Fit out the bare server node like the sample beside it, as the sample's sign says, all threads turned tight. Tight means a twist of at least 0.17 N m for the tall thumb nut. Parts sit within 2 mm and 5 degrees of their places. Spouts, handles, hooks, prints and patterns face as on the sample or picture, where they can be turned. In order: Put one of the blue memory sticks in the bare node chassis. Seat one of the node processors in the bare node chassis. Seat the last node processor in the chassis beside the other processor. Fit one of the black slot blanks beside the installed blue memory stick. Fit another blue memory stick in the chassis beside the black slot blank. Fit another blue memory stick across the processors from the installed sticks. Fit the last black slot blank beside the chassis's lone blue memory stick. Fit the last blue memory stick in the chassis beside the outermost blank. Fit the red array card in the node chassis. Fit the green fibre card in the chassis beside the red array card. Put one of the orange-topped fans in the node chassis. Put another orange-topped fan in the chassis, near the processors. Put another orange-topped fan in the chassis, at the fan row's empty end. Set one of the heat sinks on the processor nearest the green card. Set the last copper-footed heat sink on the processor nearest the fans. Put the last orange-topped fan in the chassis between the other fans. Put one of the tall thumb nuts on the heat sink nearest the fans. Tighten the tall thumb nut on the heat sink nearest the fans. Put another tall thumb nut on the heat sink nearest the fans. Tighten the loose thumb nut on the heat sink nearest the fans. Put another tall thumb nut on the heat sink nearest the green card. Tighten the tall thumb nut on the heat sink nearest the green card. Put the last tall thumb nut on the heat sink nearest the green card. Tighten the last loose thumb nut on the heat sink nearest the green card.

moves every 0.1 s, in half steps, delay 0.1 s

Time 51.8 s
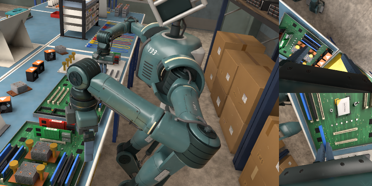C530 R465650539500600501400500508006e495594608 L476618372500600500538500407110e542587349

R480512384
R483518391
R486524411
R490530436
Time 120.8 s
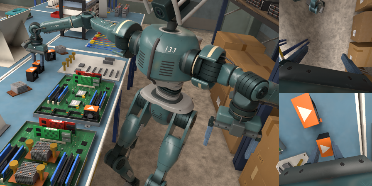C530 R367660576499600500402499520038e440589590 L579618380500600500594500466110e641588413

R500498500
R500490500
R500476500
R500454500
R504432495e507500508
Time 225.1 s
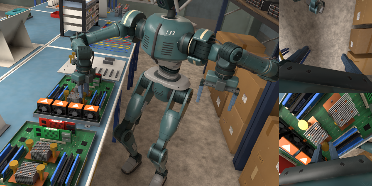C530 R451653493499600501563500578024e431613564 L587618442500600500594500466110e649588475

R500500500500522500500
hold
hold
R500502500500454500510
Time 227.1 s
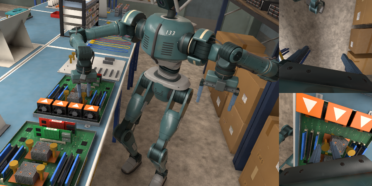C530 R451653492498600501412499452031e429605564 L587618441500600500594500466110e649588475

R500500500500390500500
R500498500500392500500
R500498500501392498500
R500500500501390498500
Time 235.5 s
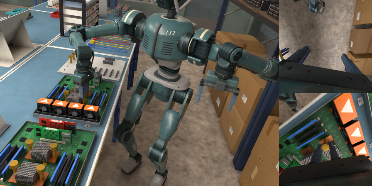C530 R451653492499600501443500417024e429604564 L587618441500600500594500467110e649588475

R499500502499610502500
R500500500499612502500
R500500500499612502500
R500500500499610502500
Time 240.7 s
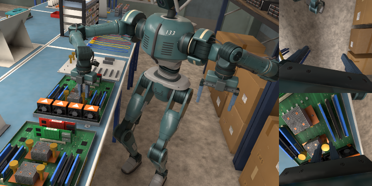C530 R451653492499600501592501460024e428601564 L587618441500600500594500467110e649588475

R500500500502610501500
R500500500502612501500
R500500500499612502500
R500500500500612503500
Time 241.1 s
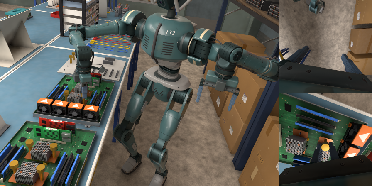C530 R451653492499600501523501403024e428602564 L587618441500600500594500466110e649588475

R500500500500612503500
R500500500499612502500
R500500500500612500500
R500500500500612500500
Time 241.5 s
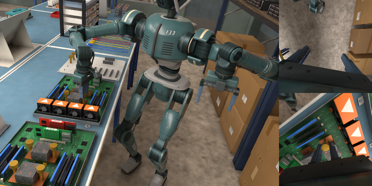C530 R451654492498600501444500417024e429604564 L587618441500600500594500467110e649588475

R500500500499612502500
R500500500499612502500
R500500500499612502500
R500500500499612502500
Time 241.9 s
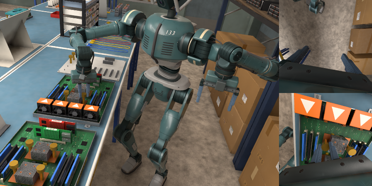C530 R451654492499600501401499485024e429606564 L587618441500600500594500467110e649588475

R500500500500612503500
R500500500500612503500
R500500500499614502500
R500500500499614502500
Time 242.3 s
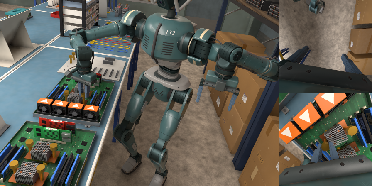C530 R451654493499600501416499554024e430608564 L587618441500600500594500467110e649588475

R500500500500612503500
R500500500502612501500
R500498500500612500500
R500498500499614502500
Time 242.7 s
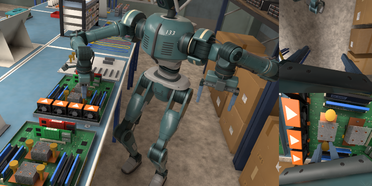C530 R451654493499600501493499600024e430611564 L587618441500600500594500467110e649588475

R500498500500606503500
R500500500500568500500
hold
hold
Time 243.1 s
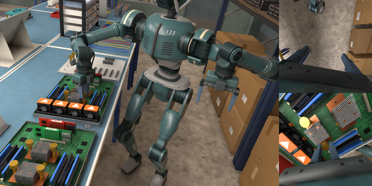C530 R451654492499600501550500586024e431613564 L587618441500600500594500467110e649588475

hold
R499500502500502500510
R499500502500502500508
R500500500
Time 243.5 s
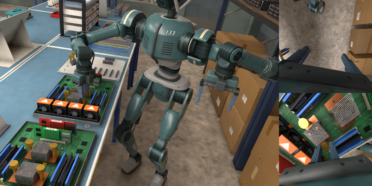C530 R451654493499600501551500586028e431612564 L587618441500600500594500466110e649588475

hold
R501494498
R500484500
R498468503e494478498
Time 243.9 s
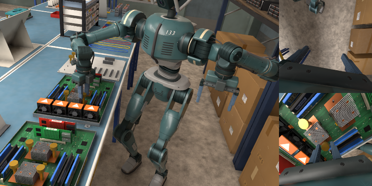C530 R451653493499600501551500586032e431612564 L587618441500600500594500466110e649588475

R496448509500496500500e485456507
R487442535500486500505e475446531
R474448573500472500500e466448567
R464460600501462498500e464458600
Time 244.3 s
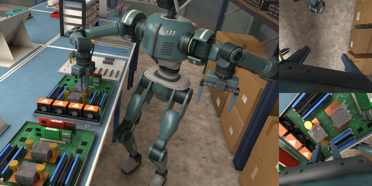C530 R449643496498600500547501588033e428604567 L587618441500600500594500467110e649588475

R457470613501456498500e472478616
R456480619501454498500e484488624
R456488621500452500500e496486628
R456492621500452500500e507482636
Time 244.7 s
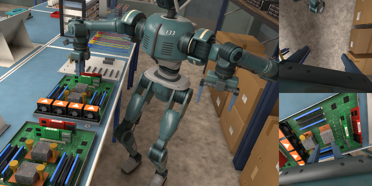C530 R440636519499600500518500598037e422598591 L587618441500600500594500466110e649588475

R456496621501452498500
R454498620501452498500
R454500620500452500500
R456504619500452500500
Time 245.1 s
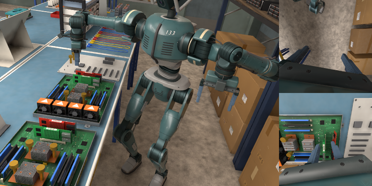C530 R430635546499600500481500598037e426594621 L587618441500600500594500467110e649588475

R456506619502452501500
R456508619502452501500
R454512620500454500500
R454516620500454500500
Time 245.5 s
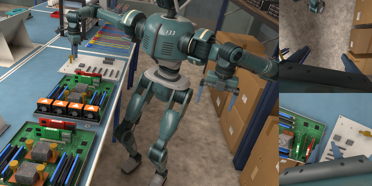C530 R419637576500600500444500583037e445584650 L587618441500600500594500467110e649588475

R456520619502452501500
R456524614502452501500e561484542
R458532608502456501500e549490531
R464538593500462500500e536494522
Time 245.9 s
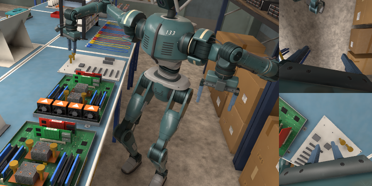C530 R411641598500600500422500562037e456580659 L587618441500600500594500467110e649588475

R473542572500472500500e521500513
R483538544502482501500
R493530520
R499520504
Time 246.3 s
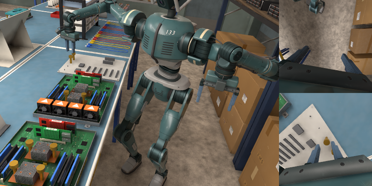C530 R404651615500600500410500543037e461579662 L587618441500600500594500467110e649588475

R500508500
hold
hold
R500508500
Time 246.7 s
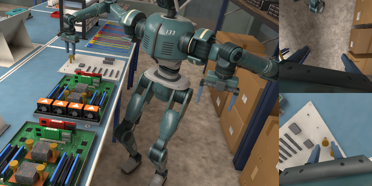C530 R404652615500600500410500543037e461579662 L587618441500600500594500466110e649588475

R500518500
R500524500
R500524500
R500520500
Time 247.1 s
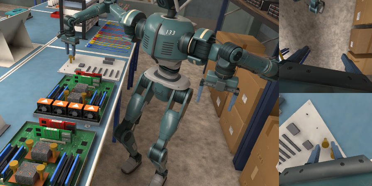C530 R404657615500600501410500543037e460579661 L587618441500600500594500467110e649588475

R500514500500500500463
hold
R500502500
hold
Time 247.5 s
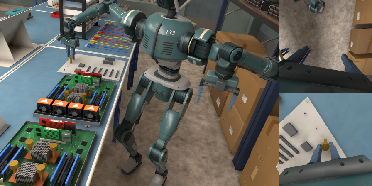C530 R404659615500600501410500543024e460580661 L587618441500600500594500467110e649588475

R500498500
R500490500
R501478498500498500500
R501460491500492500500
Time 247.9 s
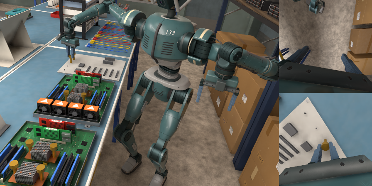C530 R404658615500600501410500543024e460579661 L587618441500600500594500466110e649588475

R504444481500482500500e506504505
R512438459500460500500
R518438439500438500500
R521448424501424498500
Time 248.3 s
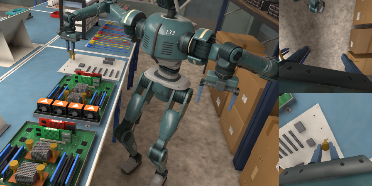C530 R406647611499600500404499528024e461580661 L587618442500600500594500466110e649588475

R523458418500416500500
R524468416498414499500e454520469
R524474416498414499500e448526462
R522480415500416500500
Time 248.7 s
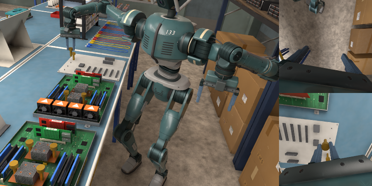C530 R411637593500600500406500467024e452582656 L587618441500600500594500466110e649588475

R522484415500416500500
R524488416498414499500
R524490416498414499500
R524492416500414500500
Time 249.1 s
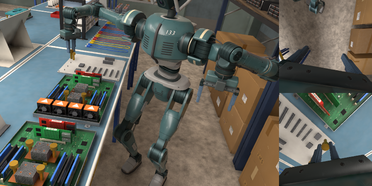C530 R416633574500600500445500416024e440586646 L587618441500600500594500466110e649588475

R524496416500414500500
R524500416498414499500
R524502416498414499500
R522506415500414500500
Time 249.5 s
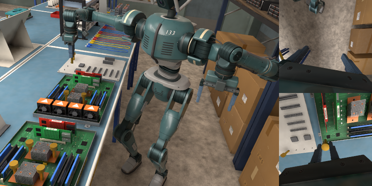C530 R422632553500600500516500401024e427593625 L587618441500600500594500466110e649588475

R524512416500414500500e471516414
R523516418498414499500
R523522418497414500500
R523532420497418500500
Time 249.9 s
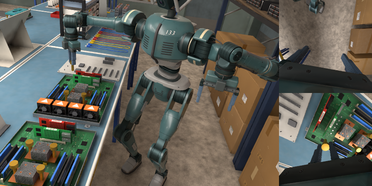C530 R427635535500600500573500432024e422597606 L587618441500600500594500466110e649588475

R521542427498426499500
R516550445500444500500
R510552465499462502500
R505540484497480500500
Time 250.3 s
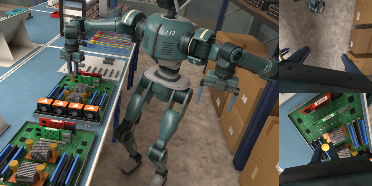C530 R431645521500600501597500475024e422602594 L587618441500600500594500466110e649588475

R501526496
R500512500500500500500
hold
hold
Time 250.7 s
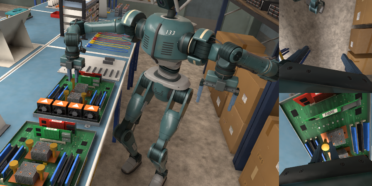C530 R432650519500600500598500481024e422603594 L587618441500600500594500466110e649588475

R500502500500488503500
R500506500499476504500
R500508500500482503500
R500510500
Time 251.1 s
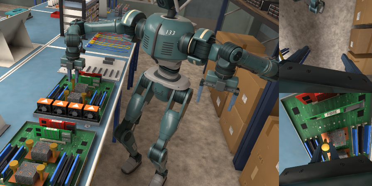C530 R432651519498600500600502491024e422603594 L587618441500600500594500467110e649588475

R500512500
R500512500
hold
R502504501
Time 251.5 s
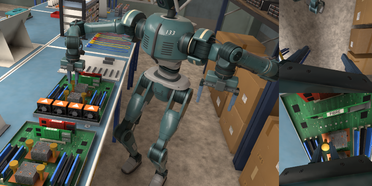C530 R431653519498600500600502492024e422604594 L587618441500600500594500466110e649588475

hold
hold
R502502501498546499500
R500502500498592499500
R500502500498608499500
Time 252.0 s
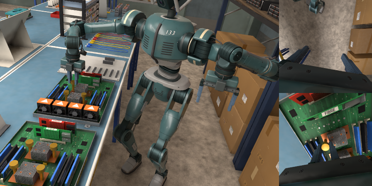C530 R431653519498600500595502469024e422604594 L587618441500600500594500467110e649588475

R500502500498608499500
R500502500498608499500e500500500
R500502500497608500500
R500502500497610500500
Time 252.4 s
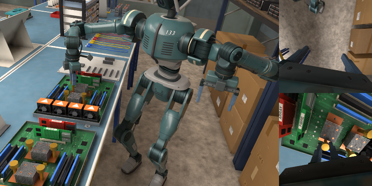C530 R431653519498600501542501409024e423605594 L587618441500600500594500467110e649588475

R500502500497610500500
R500500500497608500500
R500500500497608500500
R500500500497610500500
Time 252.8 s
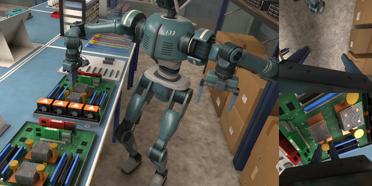C530 R431653519498600501453500412024e423607594 L587618441500600500594500467110e649588475

R500500500497608500500
R502500501497608500500
R502500501499610502500
R502500501499608502500
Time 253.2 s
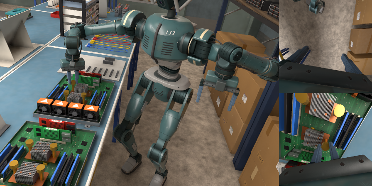C530 R431653519499600501406499465024e423608594 L587618441500600500594500467110e649588475

R500500500499608502500
R500500500499608502500e500500500
R502500501499608502500
R500500500499610502500
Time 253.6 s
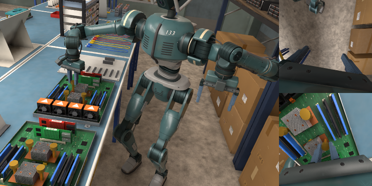C530 R432653519499600500410499544024e423609594 L587618441500600500594500466110e649588475

R500500500499610502500
R500500500499608502500
R500500500499608502500
R500500500499608502500
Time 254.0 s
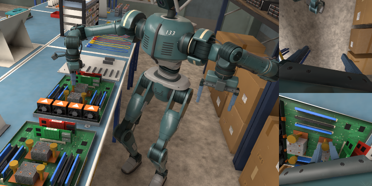C530 R432653519499600500472500596024e424610594 L587618441500600500594500466110e649588475

R500500500499608502500
R500500500499608502500
R500500500499610502500
R500500500499610502500
